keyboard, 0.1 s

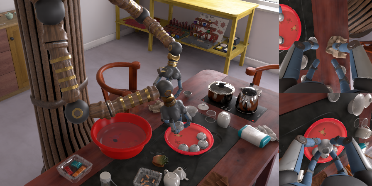R 222 1006 1328, 33 92 22, 91 -25 -33, 50, tips 0 -35 179, 34 1 179, 0 35 179, -35 0 179. L 178 999 1614, -16 92 -35, -99 -14 6, 72, tips 0 46 179, 45 0 179, 0 -46 179, -46 0 179. Base. Camera 1108, 1 52 85, 100 -2 0

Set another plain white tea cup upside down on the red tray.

R> d6 f4 w5 k2 j2 x15 index 0 1 -1 L> d2 f4 w14 i2 l1
